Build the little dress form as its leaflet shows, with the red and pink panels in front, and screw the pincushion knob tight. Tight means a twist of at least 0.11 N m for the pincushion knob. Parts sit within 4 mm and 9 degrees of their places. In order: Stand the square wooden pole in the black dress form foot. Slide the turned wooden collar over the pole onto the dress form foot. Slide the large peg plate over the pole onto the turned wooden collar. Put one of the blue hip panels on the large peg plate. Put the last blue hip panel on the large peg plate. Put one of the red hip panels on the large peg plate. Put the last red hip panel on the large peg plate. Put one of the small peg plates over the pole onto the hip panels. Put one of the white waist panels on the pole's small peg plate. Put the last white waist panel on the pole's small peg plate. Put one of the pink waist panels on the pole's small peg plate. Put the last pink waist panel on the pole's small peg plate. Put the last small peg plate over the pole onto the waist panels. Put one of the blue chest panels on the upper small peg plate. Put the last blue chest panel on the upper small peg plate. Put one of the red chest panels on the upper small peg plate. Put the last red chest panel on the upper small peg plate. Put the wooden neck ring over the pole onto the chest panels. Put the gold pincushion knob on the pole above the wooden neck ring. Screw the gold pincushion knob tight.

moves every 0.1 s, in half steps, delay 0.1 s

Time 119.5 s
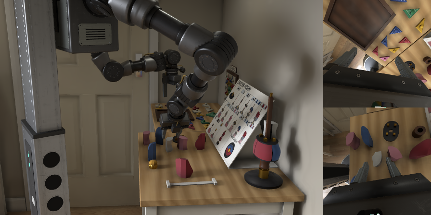C515 R512622588488581557598500520050e541527503 L515605685500600500553500415110e443564661

R495528520e499520530
R495520515
R498510508
hold
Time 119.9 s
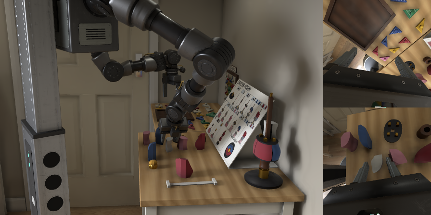C515 R511627591488581558598500520050e541530507 L515605685500600500553500415110e443564661

hold
R500500500
hold
R500500500500500500477
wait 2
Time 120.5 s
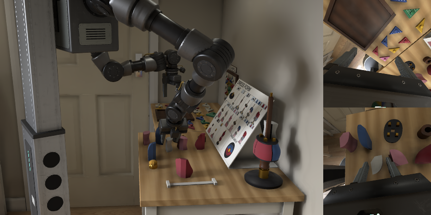C515 R511628592488581557598500520050e541531508 L515605685500600500553500415110e443564661

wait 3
R500500500500500500495
hold
hold
R500482500
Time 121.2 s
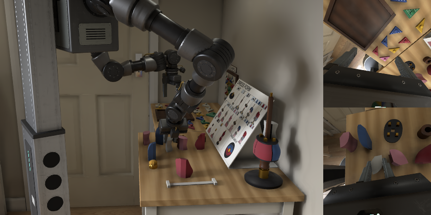C515 R511628591488581557598500520030e541531507 L515605685500600500553500415110e443564661

R503464497
R520446476
R539440449500502500500
R557440429
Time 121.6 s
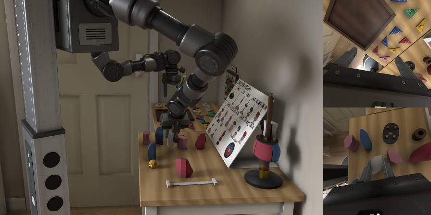C515 R514620588488581557598500520030e542526504 L515605685500600500553500415110e443564661

R563450421500504500500e494428422
R566454418
R569452417500504500500
R565452420
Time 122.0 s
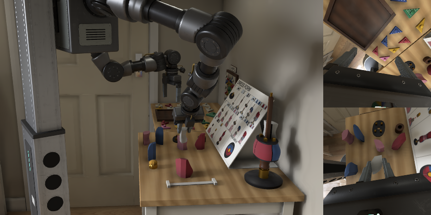C515 R527609572490581558598500518030e541512488 L515605685500600500553500415110e443564661

R566454418500504500500
R566454418
R567454416499504502500
R566454418
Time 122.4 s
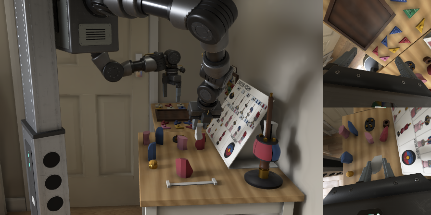C515 R540600556491581558599500515030e534501473 L515605685500600500553500415110e443564661

R567454416500504500500
R568454419
R566456418500504500500
R569458417
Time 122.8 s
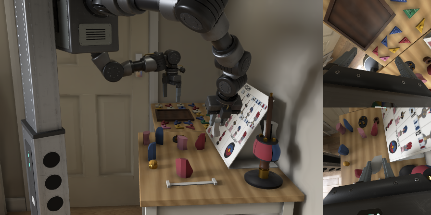C515 R553590539492581558599500513030e526493464 L515605685500600500553500415110e443564661

R571464416500504500500
R574472415
R576482416498504499500
R578490417
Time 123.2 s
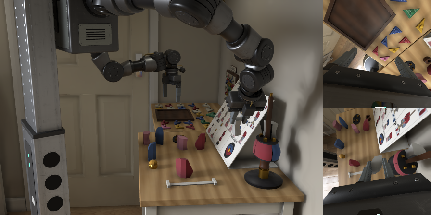C515 R568584521494581559599500511030e522490461 L515605685500600500553500415110e443564661

R582498421498504499500e536504532
R592500448500504500500e556508554
R598500479500504500500
R583502525498504499500
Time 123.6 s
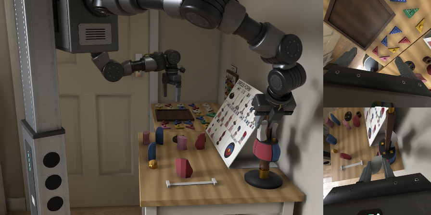C515 R585583507495580559600500508030e529491467 L515605685500600500553500415110e443564661

R563502555
R540502556498502499500
R524500539
R511500520
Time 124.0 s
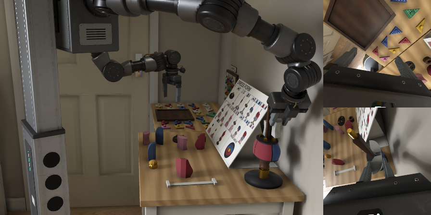C515 R597583516496581559600500506030e539494479 L515605685500600500553500415110e443564661

R507500510
hold
hold
hold
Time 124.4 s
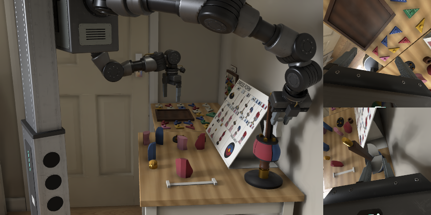C515 R598583518497581559600500506030e541495481 L515605685500600500553500415110e443564661

hold
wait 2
R499500502
R499500502
hold
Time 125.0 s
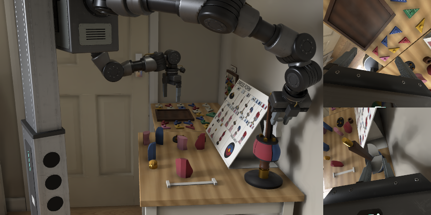C515 R598583518496581559600500506030e541495481 L515605685500600500553500415110e443564661

hold
R493508506
R486516511499498502500
R489516510
R495510506
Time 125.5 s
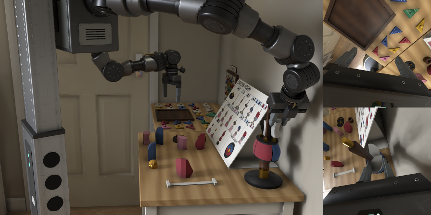C515 R597585519496581558600501506030e540495481 L515605685500600500553500415110e443564661

R499510502
R500510500
R500510500
R500510500
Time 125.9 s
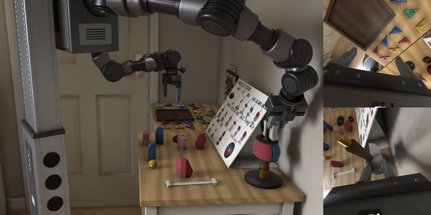C515 R596587520495581558600501507030e541497482 L515605685500600500553500415110e443564661

R500512500
R500510500
hold
R498502499
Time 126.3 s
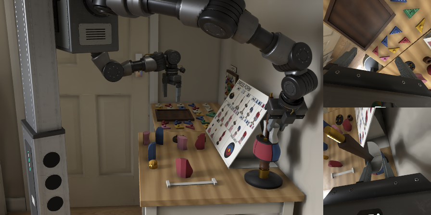C515 R596589520495581558600501507030e541498483 L515605685500600500553500415110e443564661

hold
hold
hold
R500502500500500500514
R500502500500500500510
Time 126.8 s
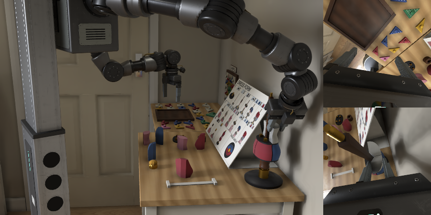C515 R596589520496581559600501507030e541498482 L515605685500600500553500415110e443564661

hold
hold
hold
R497498501
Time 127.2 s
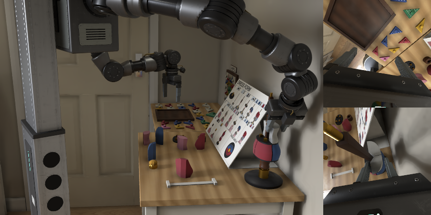C515 R596590520496581559600501507040e541498483 L515605685500600500553500415110e443564661

hold
hold
hold
R501484487500500500522
R500466476500498500500
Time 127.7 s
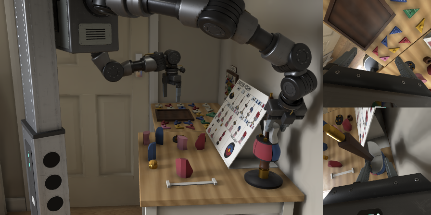C515 R596589520496581559600501507040e541498482 L515605685500600500553500415110e443564661

R483448466498490499500
R456442467495480498500
R419456480490468493500
R389478502486454492500
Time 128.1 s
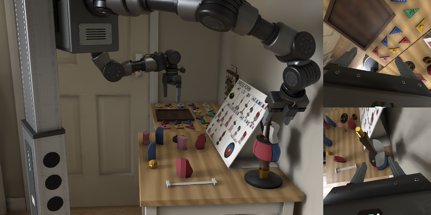C515 R593581514493582557599500513062e538492478 L516605685500600500553500415110e443564661

R377496523484446491500
R380504535485444493500
R391516551488442497500e500490500
R401526567490440498500
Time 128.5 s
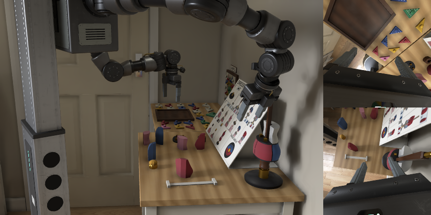C515 R570578517481588544589497545062e530488468 L515605685500600500553500415110e443564661

R412534581493442501500
R419538586494444504500
R427540588496446505500
R427540588496446505500
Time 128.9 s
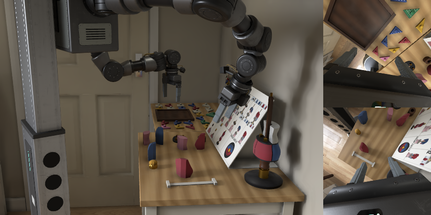C515 R552585532466590528564500577062e537488476 L515605685500600500553500415110e443564661

R427540588498446505500e562518610
R427538588500446509500e554522617
R429538588503446512500e550530631
R427540588504448515500e537538631
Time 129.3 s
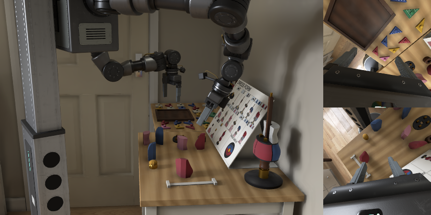C515 R535594552454588509526504597062e552494504 L515605685500600500553500415110e443564661

R429538588504452515500e526542635
R427540588504456515500e515546636
R431538589504464511500
R430540591503474508500
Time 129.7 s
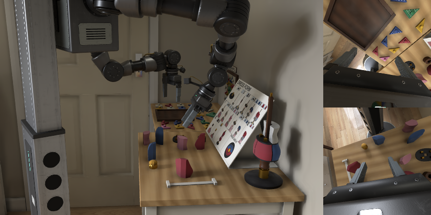C515 R523601567445583496496502600062e556500525 L515605685500600500553500415110e443564661

R432538592502484505500
R432540592
R432540592502498501500
R432540590
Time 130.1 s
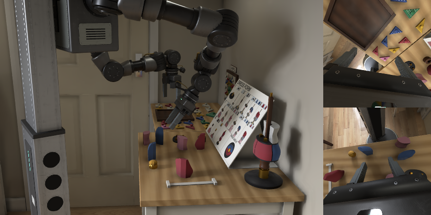C515 R507610588442581489482501598062e551513552 L515605685500600500553500415110e443564661

R435538589e462540588
R444536580
R457526560
R472518538
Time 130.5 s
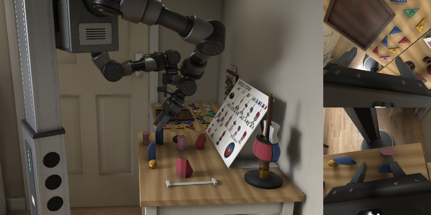C515 R496617604442581489482500598062e545519565 L515605685500600500553500415110e443564661

R486508522
R493504510
R498502504
hold
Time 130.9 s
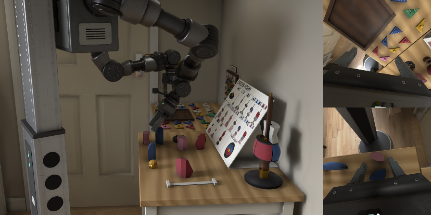C515 R492620609442581489482500598062e542522570 L515605685500600500553500415110e443564661

hold
hold
R492510498
R484522497
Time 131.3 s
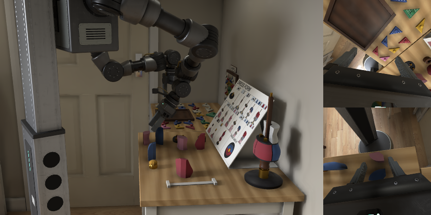C515 R492620610442581489482500598062e542522570 L515605685500600500553500415110e443564661

R477530496
R479530497
R481524498
R486518496
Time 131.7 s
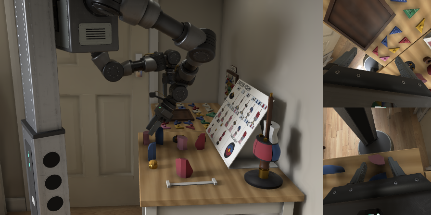C515 R488625609442581489482500598062e540527571 L515605685500600500553500415110e443564661

R493510497
hold
hold
hold
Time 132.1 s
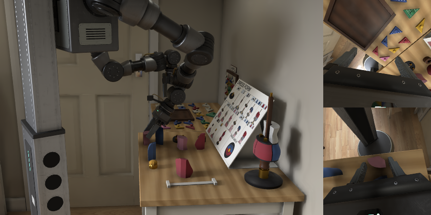C515 R487627609442581489482500598062e538529571 L515605685500600500553500415110e443564661

R499500502500500500477
hold
hold
hold
hold
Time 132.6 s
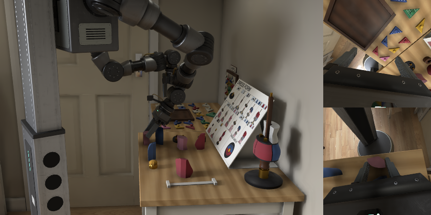C515 R486627609442581489482500598043e538529572 L515605685500600500553500415110e443564661

hold
hold
R500500500500500500495
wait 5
R500480500
R503458499499502497500
R510428493494514493500
